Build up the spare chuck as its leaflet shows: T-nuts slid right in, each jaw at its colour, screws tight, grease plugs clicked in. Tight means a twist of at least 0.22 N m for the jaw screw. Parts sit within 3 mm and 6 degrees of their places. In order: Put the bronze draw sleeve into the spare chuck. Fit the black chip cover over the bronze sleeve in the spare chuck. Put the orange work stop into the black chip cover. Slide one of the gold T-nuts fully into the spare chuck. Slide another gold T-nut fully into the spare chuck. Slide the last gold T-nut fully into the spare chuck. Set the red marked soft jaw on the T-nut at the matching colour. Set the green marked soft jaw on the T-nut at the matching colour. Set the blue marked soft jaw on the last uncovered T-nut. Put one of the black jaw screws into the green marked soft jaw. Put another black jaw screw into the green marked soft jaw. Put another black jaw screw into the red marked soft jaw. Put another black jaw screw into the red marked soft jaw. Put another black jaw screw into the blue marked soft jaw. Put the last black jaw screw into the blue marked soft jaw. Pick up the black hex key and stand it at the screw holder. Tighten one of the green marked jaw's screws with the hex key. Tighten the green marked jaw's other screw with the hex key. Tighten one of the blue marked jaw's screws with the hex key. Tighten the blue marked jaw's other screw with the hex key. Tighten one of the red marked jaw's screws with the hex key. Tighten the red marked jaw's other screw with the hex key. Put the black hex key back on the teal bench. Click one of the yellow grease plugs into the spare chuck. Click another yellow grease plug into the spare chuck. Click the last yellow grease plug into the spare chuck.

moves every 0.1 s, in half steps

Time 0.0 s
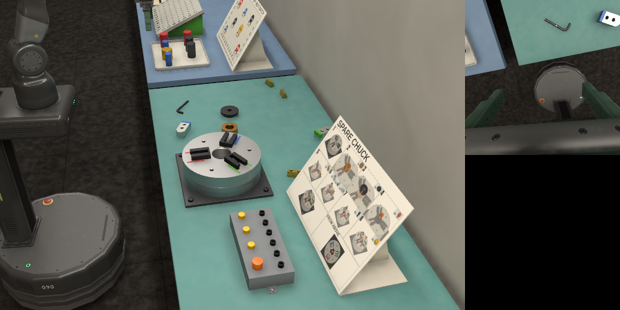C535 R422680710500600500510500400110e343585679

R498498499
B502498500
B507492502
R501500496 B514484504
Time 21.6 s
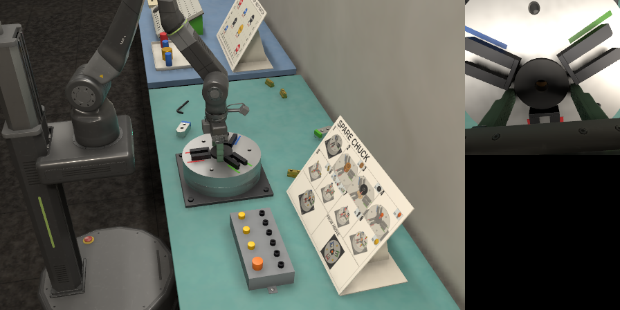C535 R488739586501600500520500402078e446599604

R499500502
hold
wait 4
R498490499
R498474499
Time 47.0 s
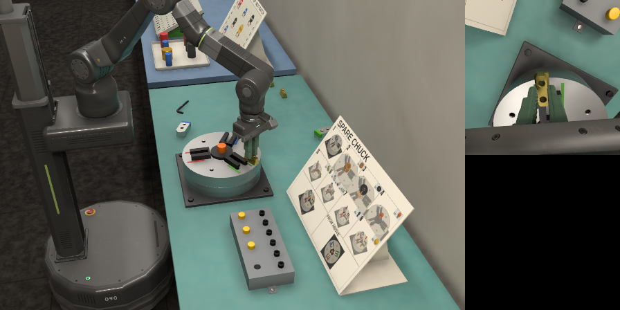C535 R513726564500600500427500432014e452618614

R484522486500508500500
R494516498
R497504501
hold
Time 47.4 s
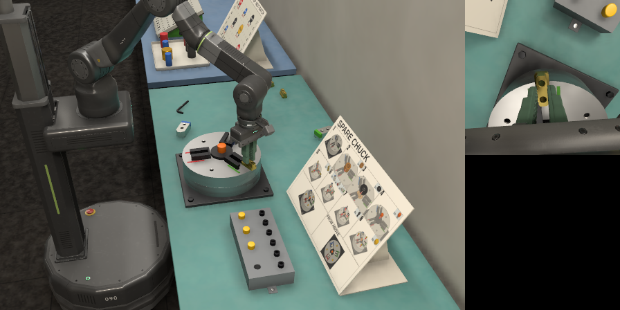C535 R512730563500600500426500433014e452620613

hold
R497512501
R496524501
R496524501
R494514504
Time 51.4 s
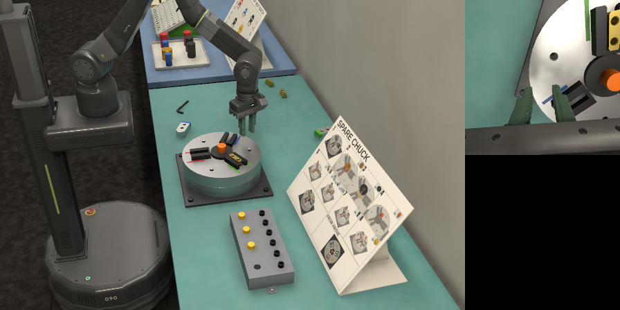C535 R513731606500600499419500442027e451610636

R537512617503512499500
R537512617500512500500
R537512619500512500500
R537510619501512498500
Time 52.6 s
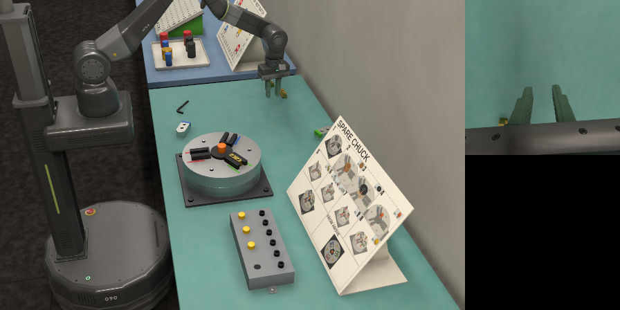C535 R538739683500600500406500466027e463627677

R538512616500512500500
R537510617501512498500
R536512615503512499500
R535516606502510501500
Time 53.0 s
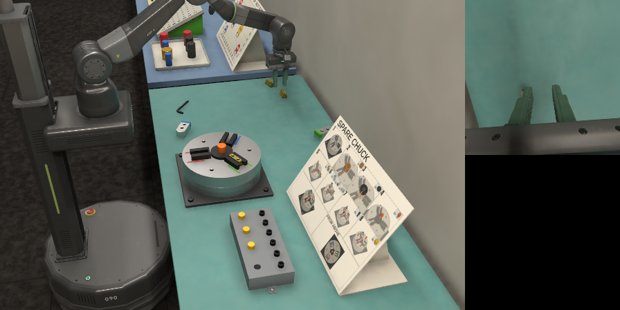C535 R547742709500600500403500475027e467640690

R529522590500508500500
R517528556501506498500
R507530523
R501518503
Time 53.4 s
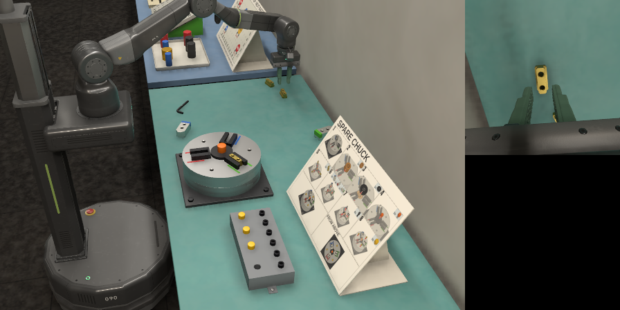C535 R552748722500600499402500480027e469653698

hold
hold
hold
hold
R499500497
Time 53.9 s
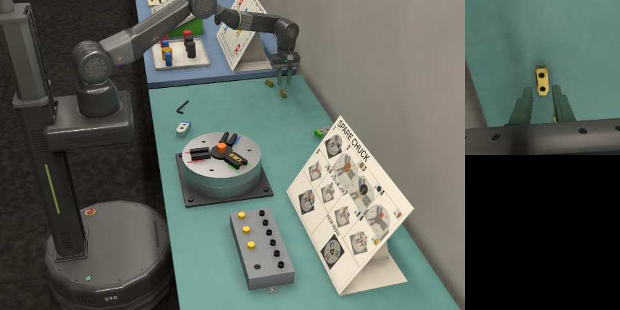C535 R552749722500600500402500480027e469654698

R499500496
hold
hold
hold
R498508499
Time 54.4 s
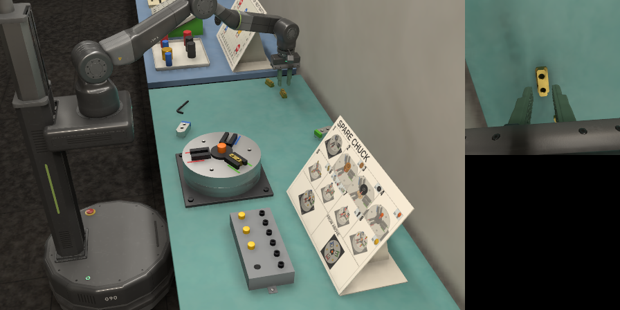C535 R552749722500600500402500480027e470654698

R498522499
R498530499
R498528499
R499520497
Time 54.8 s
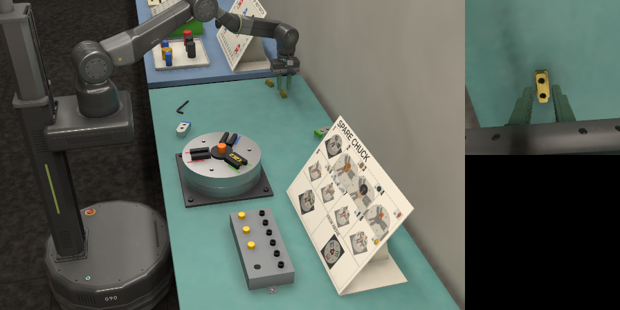C535 R552755722500600500402500480027e471657698

R499512497
hold
R498502499
hold
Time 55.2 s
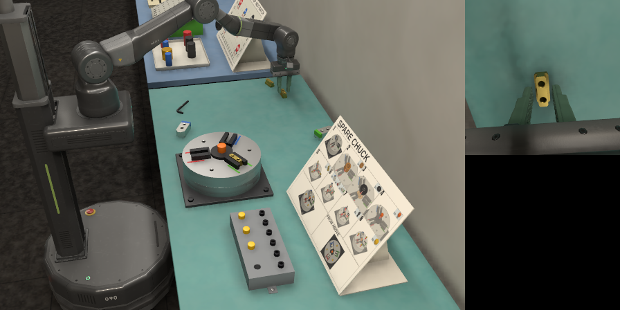C535 R552757722500600500402500480027e471658698

hold
R499498497500500500473
hold
hold
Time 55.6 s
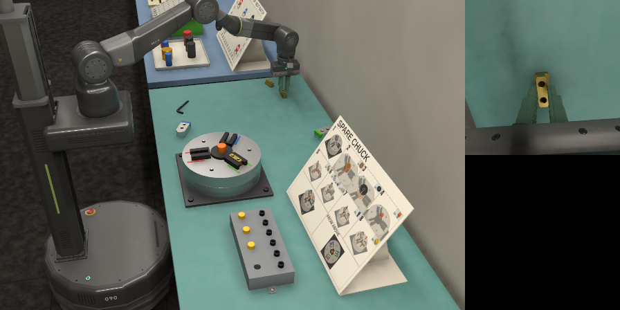C535 R552757722500600500402500480014e471659698

hold
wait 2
R497480497
R493464489
R480454460500506500500
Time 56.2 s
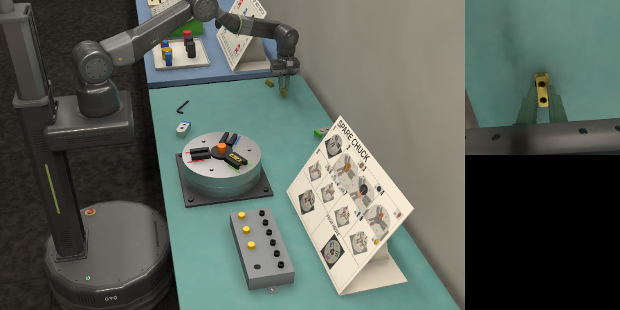C535 R551754721500600500402500480014e470655698

R463454427500510500500
R454458403500514500500
R447466392500516500500
R445470387499516502500
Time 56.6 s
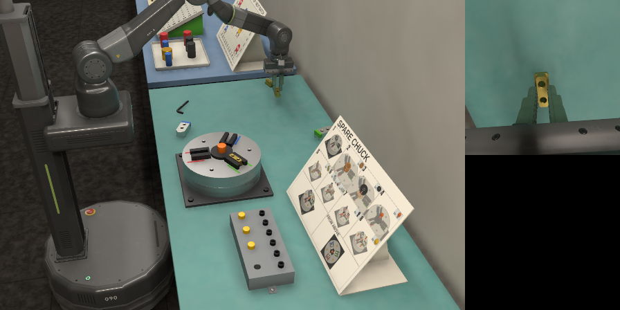C535 R542746702501600500401501489014e465636687

R445468387499516502500
R446470388500516500500
R445470387500516500500
R444470389499516502500
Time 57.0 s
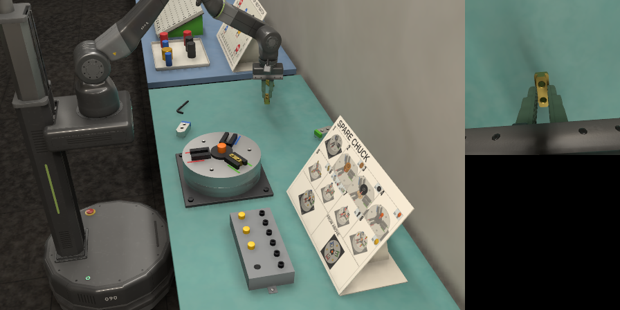C535 R530740678501600500400501501014e459621674

R446470390499516502500
R446470390500516500500
R445470387500516500500
R445470387497516501500
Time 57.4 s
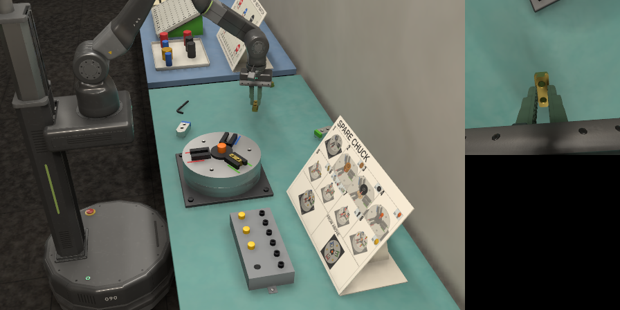C535 R519733654500600501401500514014e452610660

R446470390497516501500
R446470390500514500500
R445472391500514500500
R451478400497514501500
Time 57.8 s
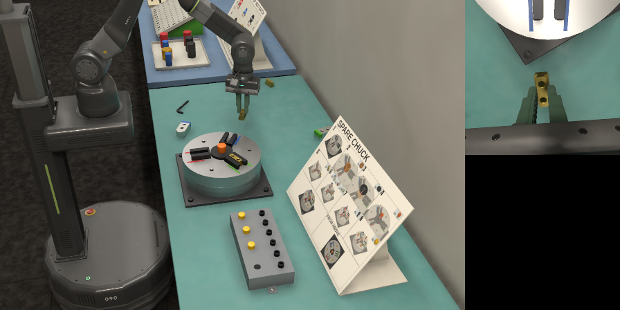C535 R507727629500600501403500525014e444603648

R458488417497512501500
R473508447500508500500
R487522477500504500500
R496518494
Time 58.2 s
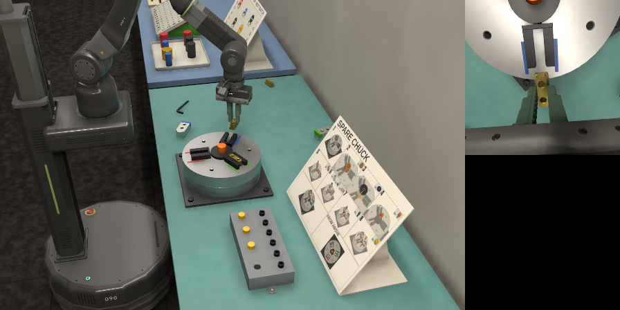C535 R501729617500600501405500531014e442602642

hold
hold
R497498501
hold
hold
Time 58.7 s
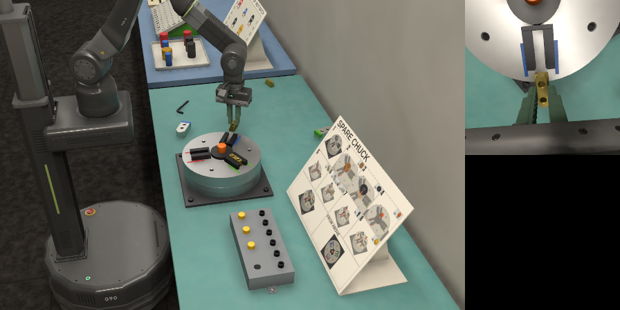C535 R501730617500600500405500531014e443603641

R499498504
hold
hold
R497498501
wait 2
R497512501
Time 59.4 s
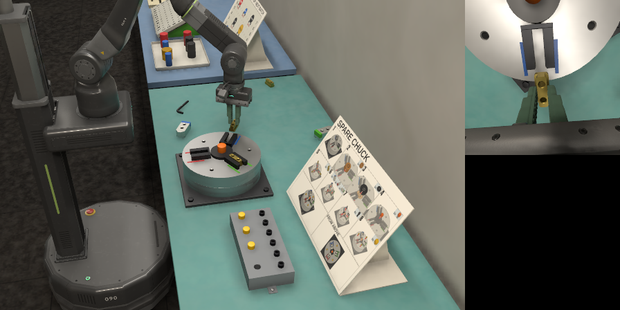C535 R501730617500600500405500531014e443603642

R497524501
R498524499
R495516496
R493506489
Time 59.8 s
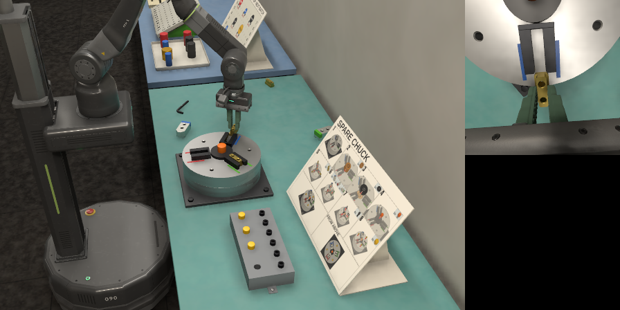C535 R501735617500600500405500531014e446605641

R493500483
R491500476
R487500468
R487500464498502499500
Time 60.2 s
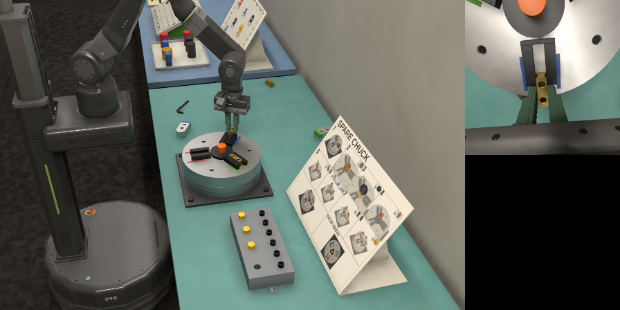C535 R499735612500600500405500531014e445605638

R487500464
R485500468
R487500470
R490500478
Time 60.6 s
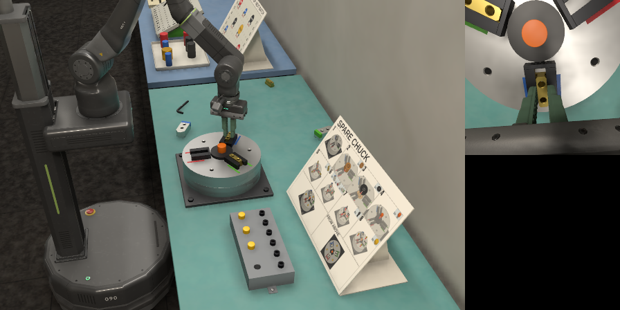C535 R497735604500600500405500532014e445605634

R494500487
R496500494
hold
hold
R496500499500500500510
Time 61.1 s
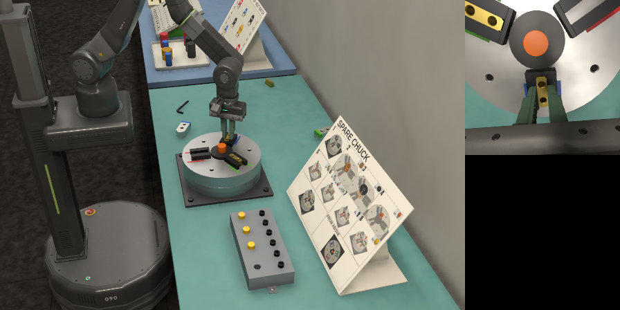C535 R496735603500600500405500532014e444605633

hold
hold
hold
hold
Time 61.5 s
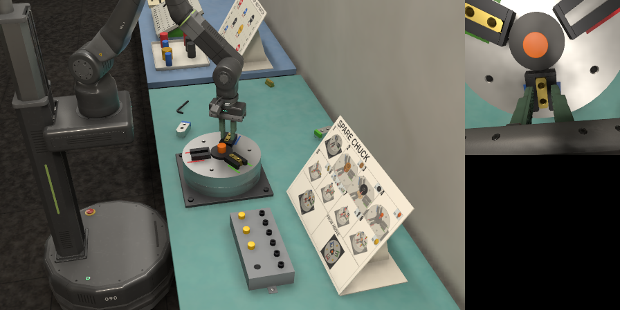C535 R496735602500600500405500532024e444605633

hold
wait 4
R499490502
R499474504
R505466525500496500503
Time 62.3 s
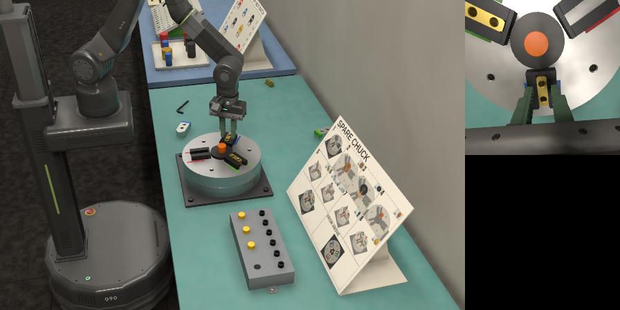C535 R496733603500600500405500532024e443604634

R513472557500490500500
R523488590500484500500
R531502611500480500500
R533510623500480500500
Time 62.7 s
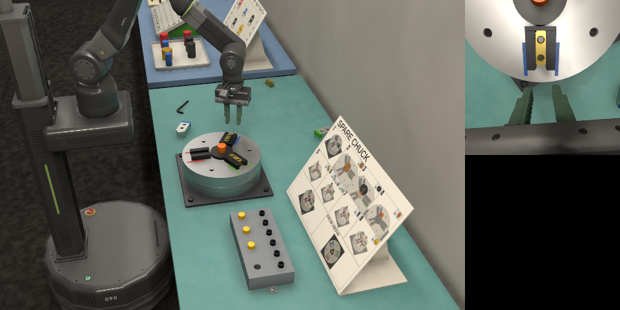C535 R501730620500600500402500521027e443603643

R535514625500480500500
R535512625501478498500
R535512625501478498500
R535512623500480500500
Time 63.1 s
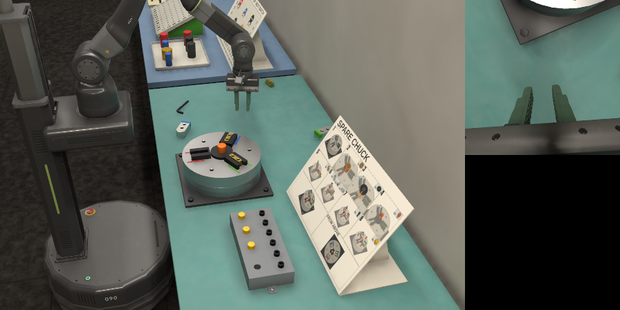C535 R509733647500600499400500505027e447606658

R533514623502480501500
R533512623503478499500
R533512623503478499500
R535512623500478500500
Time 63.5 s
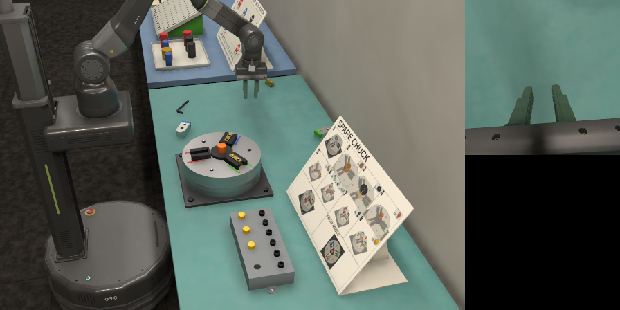C535 R517736674500600500401500489027e451612672

R535512623500480500500
R535512623503480499500
R533512623503478499500
R533512623500478500500
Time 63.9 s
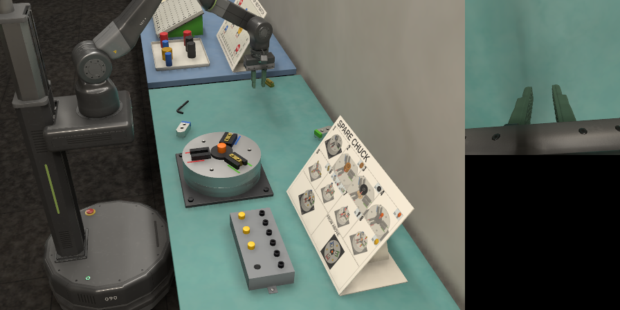C535 R525739701500600500404500474027e455621686

R535512623500480500500
R535512623503480499500
R534512621503478499500
R533514616502480501500
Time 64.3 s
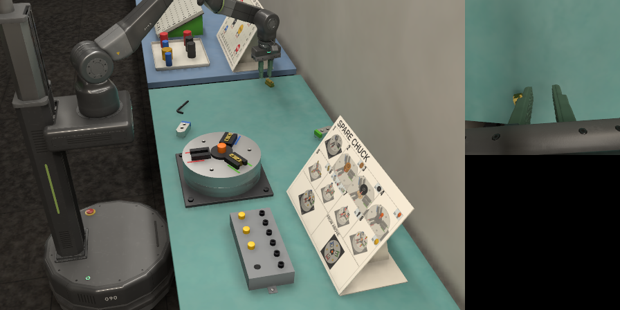C535 R533742728500600499409500459027e458635700

R531520609500482500500
R524526581501486498500
R512532542503492499500
R504526512
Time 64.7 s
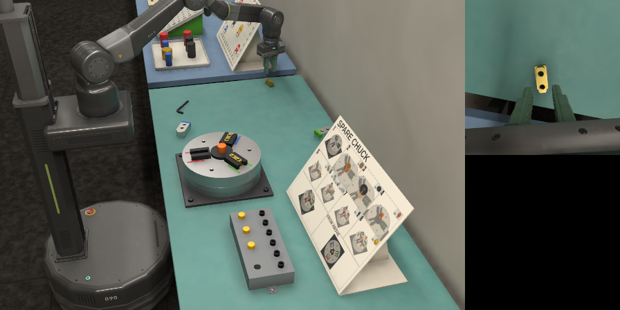C535 R538748746500600499414499450027e461652710

hold
hold
hold
hold
hold
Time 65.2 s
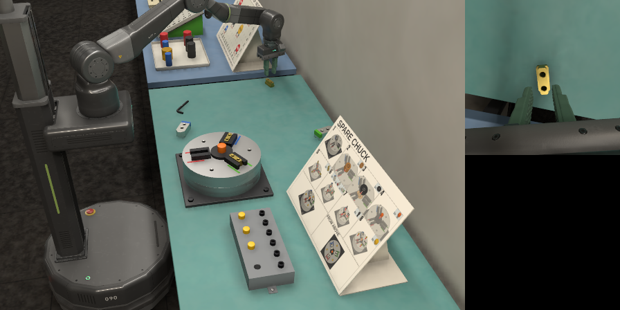C535 R539749746500600500414500449027e461653710

R498498493
hold
hold
hold
R499510497
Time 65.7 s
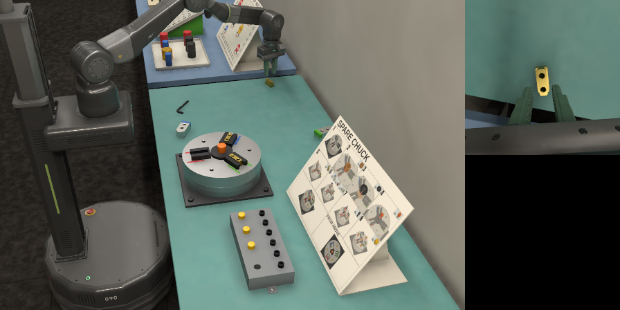C535 R539749745500600500414500449027e461652710

R499522497
R499530497500498500500
R500528500
R498522499
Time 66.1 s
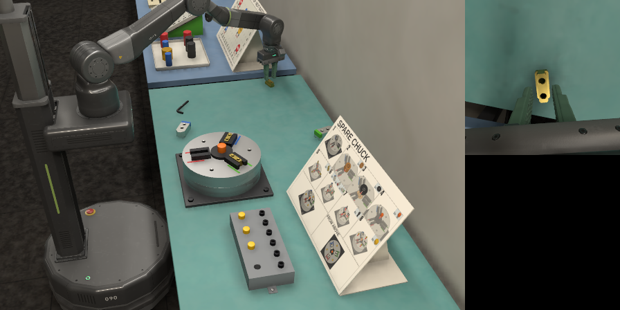C535 R539755745500600500414500449027e463656711

R499514497
hold
hold
hold
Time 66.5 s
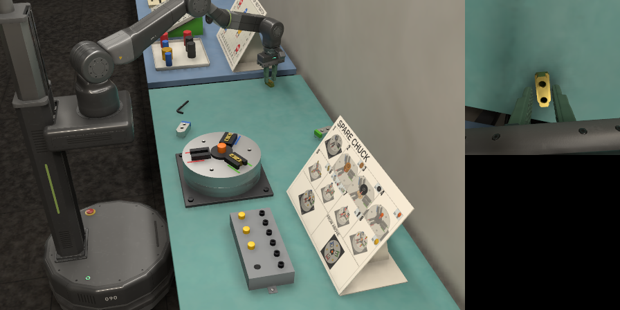C535 R539757745500600500414500449027e463657711

R497498497500500500473
hold
hold
hold
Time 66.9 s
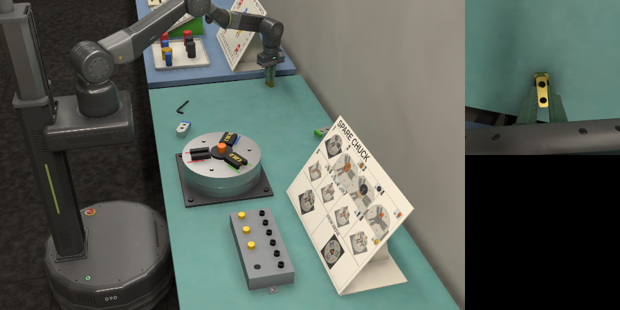C535 R539757745500600500414500449014e463657711

hold
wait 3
R499480497
R496460494
R487436475501494498500
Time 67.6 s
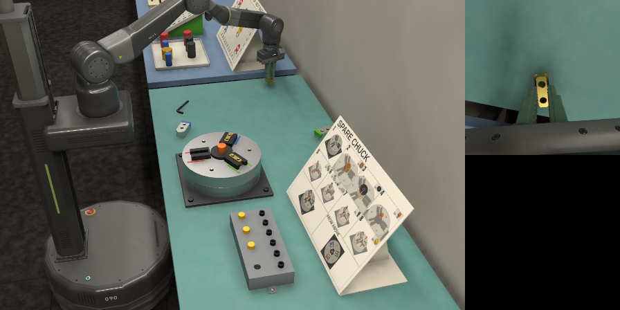C535 R538752745500600500414500448014e462654710

R475426448500488500500
R462438418500484500500
R450466397500480500500
R445480385499476502500
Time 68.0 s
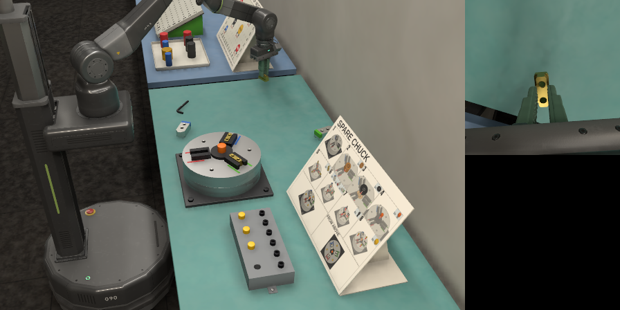C535 R529742726501600500422501437014e457634701

R445482385499474502500
R445484385499476502500
R443484384498476499500
R444484383498476499500
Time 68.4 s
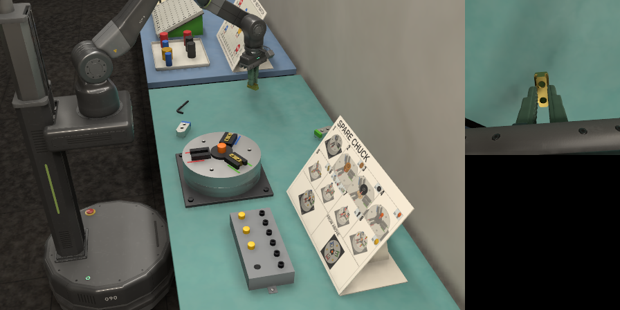C535 R517738701501600500435501424014e451618688

R445484385500476500500
R445486385499476502500
R445486385497476501500
R445484385498474499500
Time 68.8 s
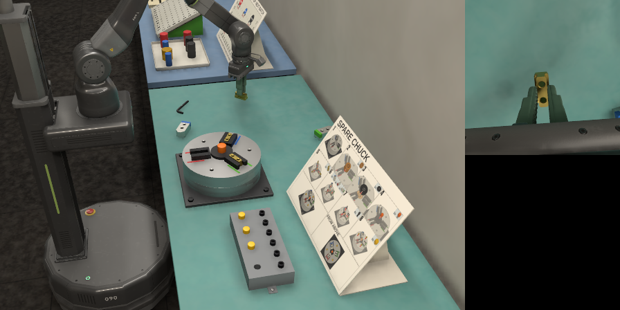C535 R506736676500600500451500413014e446608675

R445484387500474500500
R445484387499476502500
R445486385497476501500
R445486385498476499500
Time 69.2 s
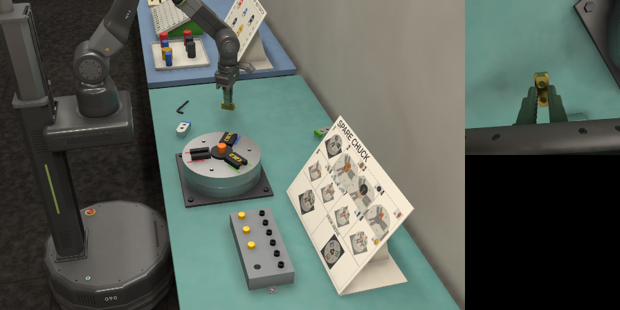C535 R494733652500600500468500405014e439601661

R445484385500476500500
R445484387499476502500
R445486387497476501500
R445486385498476499500
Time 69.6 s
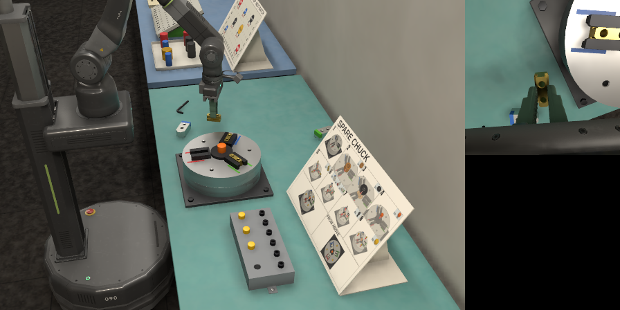C535 R482730627500600500486500401014e433596648

R445484385498476499500
R447484386498476499500
R445486385497476501500
R445484385497476501500
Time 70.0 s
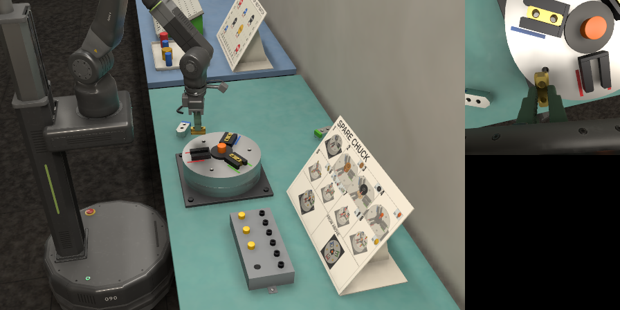C535 R470727602500600500504500400014e427594636

R448484388498476499500
R452492398500478500500
R458500410499482502500
R474514443497488501500
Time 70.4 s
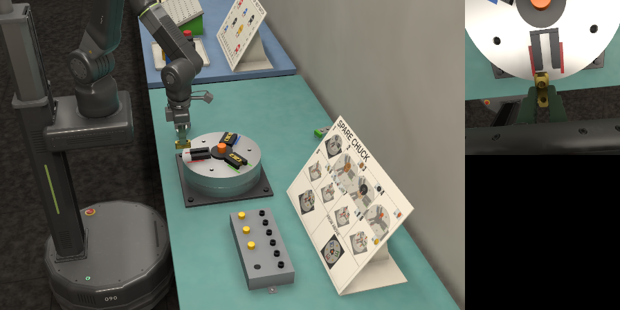C535 R460726582500600501519501402014e422594625

R489526475
R497520495
hold
R500498500
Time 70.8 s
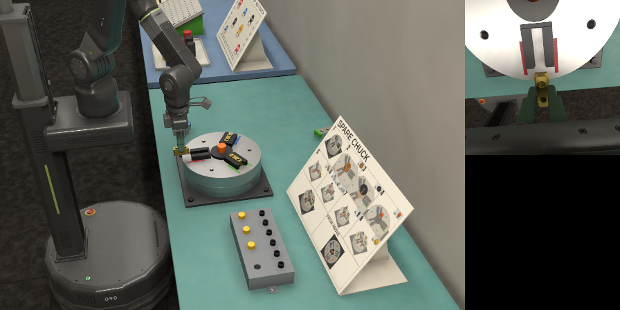C535 R459730580500600500520500402014e424596622

hold
hold
hold
R499500504
R500500506
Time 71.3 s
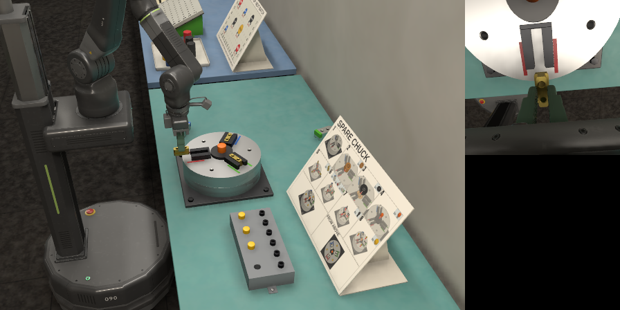C535 R460730580500600500520500402014e425596622

hold
hold
hold
R497512501500498500500
R497524501
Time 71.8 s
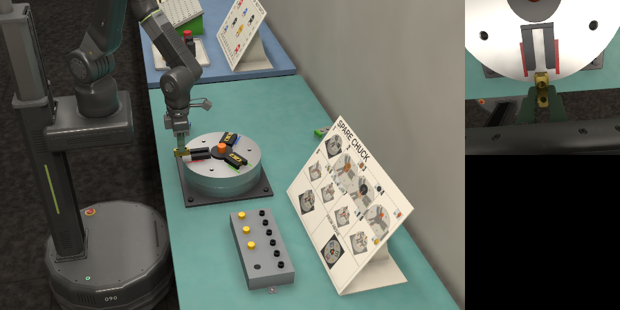C535 R460732580500600500521500402014e426596621

R499524502
R503514503498500499500
R509506503
R517500506
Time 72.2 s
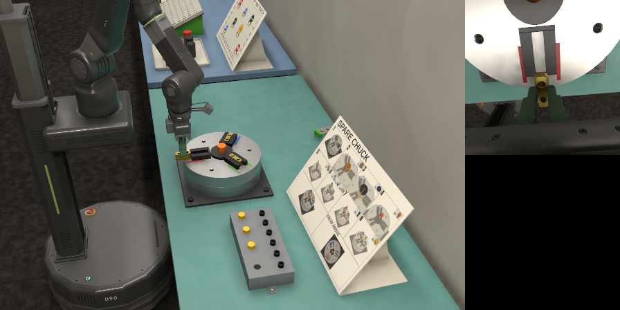C535 R461735581500600499521499402014e429598620

R525500506
R533500509
R537500510
R537500510
